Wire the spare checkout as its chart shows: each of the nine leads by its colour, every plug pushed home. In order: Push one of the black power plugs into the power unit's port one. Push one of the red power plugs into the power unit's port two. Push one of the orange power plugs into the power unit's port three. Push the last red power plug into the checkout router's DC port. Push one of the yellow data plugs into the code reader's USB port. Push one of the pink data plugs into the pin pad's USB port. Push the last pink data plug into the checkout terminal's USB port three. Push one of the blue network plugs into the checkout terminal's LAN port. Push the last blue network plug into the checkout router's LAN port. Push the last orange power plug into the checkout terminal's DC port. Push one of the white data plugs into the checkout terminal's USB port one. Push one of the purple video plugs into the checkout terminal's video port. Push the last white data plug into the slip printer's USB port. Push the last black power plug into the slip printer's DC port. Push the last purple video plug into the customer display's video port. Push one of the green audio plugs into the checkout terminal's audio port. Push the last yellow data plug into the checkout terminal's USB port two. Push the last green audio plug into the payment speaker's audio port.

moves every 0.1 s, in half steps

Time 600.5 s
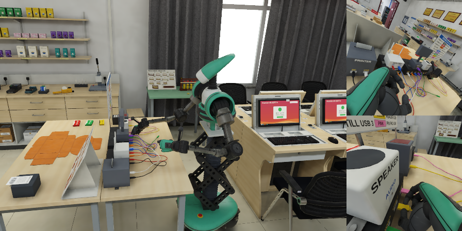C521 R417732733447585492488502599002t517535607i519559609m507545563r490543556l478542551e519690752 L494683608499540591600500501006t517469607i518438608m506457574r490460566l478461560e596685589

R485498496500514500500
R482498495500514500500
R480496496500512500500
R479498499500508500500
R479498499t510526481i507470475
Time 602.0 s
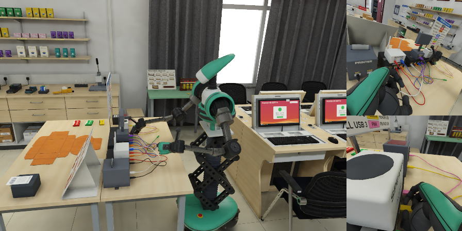C521 R414731732447585498501502600004t511534606i518560610m507545563r490543556l478542551e515687747 L494691605510558581599500488010t517471607i518435608m506457574r490460566l478461560e591680583

R509474505500500500500t501495500i499505499m500499502r500499501l500499501 L499554474450532511500
R516462506500498500500t504495501i500503499m500499505r500499502l501498503 L501546479457528512500
R526444507501492502500t505497500m500498507r500498506l501498505 L501532484469520510500
R534428510500486504500t504500500i500500499m500499507r500499504l500499503 L500520491481512507500
R544412512499480507500m500500506r500499507l500500502e530518566 L500508496490504503500
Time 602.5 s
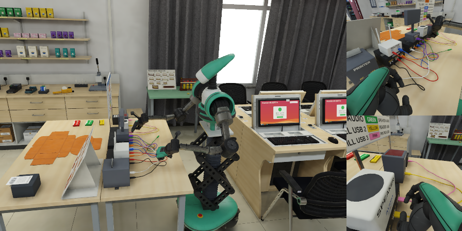C521 R418721734446584497497502600011t516529606i518565609m507543569r490541560l479539555e519690754 L493704598519584551593500464010t517471607i518435608m506457574r490460566l478461560e587676579

R550400516500474509500r500499505l500500502e532512576
R555394518498468510500m500500502r500499503e535506581
R557394521498464510500r500500502
R558406523496458511500m500500501r500500501l500500502
R556422524495454513500 L500500500
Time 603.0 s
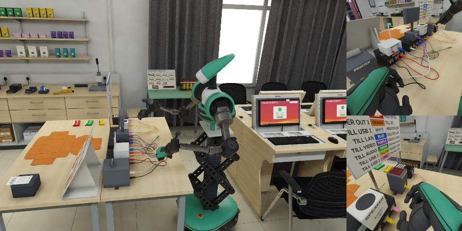C521 R433693738442578478467502594009t517530606i518565608m507543574r490540566l478539558e529691774 L494705597519586548593500464010t517471607i518435608m506457574r490460566l478461560e587675579

R554446525492448515500
R552466526490442516500l501500501
R553484528487436515500
R553494528485434514500
R552500526482432513500
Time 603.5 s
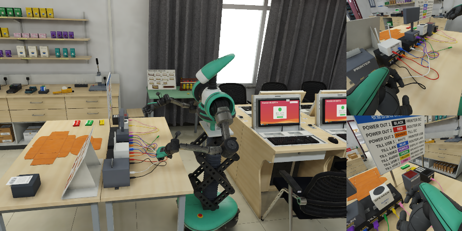C521 R447685743453567443424501565010t517530606i518565608m507543574r490540566l479539559e555684800 L493705597519586548593500464010t517471607i518435608m506457574r490460566l478461560e587675579

R551500527481434511500
R544498526482442509500
R535498525483450506500e542444535
R531500527482452504500e525496501
R536502529479446503500e511544472
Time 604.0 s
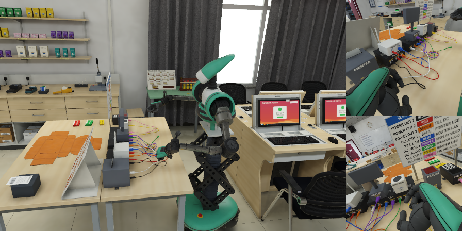C521 R460684747485555418402501519010t517530606i518565608m507543574r490540566l479539559e571670811 L494705597519586548593500464010t517471607i518435608m506457574r490460566l478461560e587675579

R541500525479440503500e492552466
R539498521480444501500
R533498517484454499500
R524502513488468499500
R515500508493480499500
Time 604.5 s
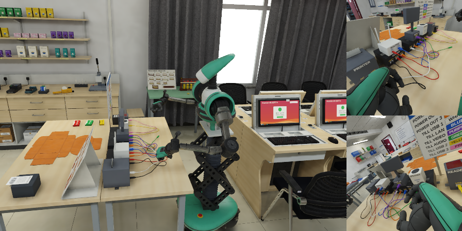C521 R470683752521542412403499476010t517530606i518565608m507543574r490540566l479539559e567677806 L493705597519586548593500464010t517471607i518435608m506457574r490460566l478461560e587675579

R506500504
R501500502499496498500
hold
hold
hold
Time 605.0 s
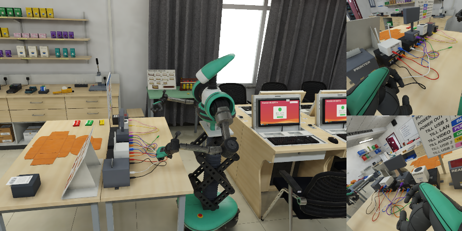C521 R471684752526540412404500472010t517530606i518565608m507543574r490540566l479539559e565678806 L493705597519586548593500464010t517471607i518435608m506457574r490460566l478461560e587675579

B500496500
B500491500
B500485500
B500479500
B500473500
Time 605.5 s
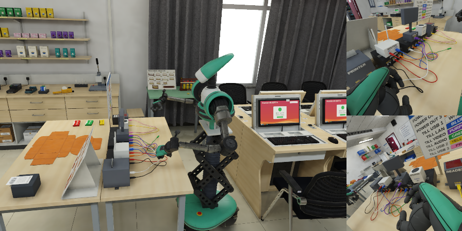C521 R470683759526541412404500472010t517530606i518565608m507543574r490540566l479539559e564678812 L492705604519585548593500464010t517471607i518435608m506457574r490460566l478461560e586675585

B500467500
B500462500
B500458500
B500454499
B500449499
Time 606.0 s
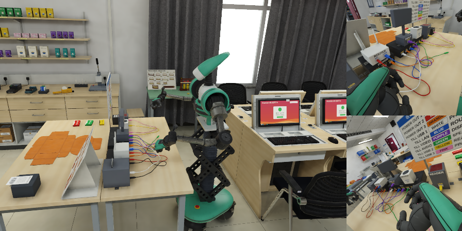C521 R467683780526541412404500472010t517530606i518565608m507543574r490540566l479539559e561678832 L489705625519585548593500464010t517471607i518435608m506457574r490460566l478461560e583675605

B500445500
B500443500
B500440500
B500438499
B500437500
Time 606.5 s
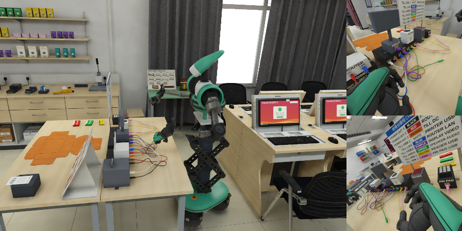C521 R463684808526541412404500472010t517530606i518565608m507543574r490540566l479539559e557678861 L485705653519586548593500463010t517471607i518435608m506457574r490460566l478461560e579675634

B500436500
B500435500
B500435499
B500437499
B500438500
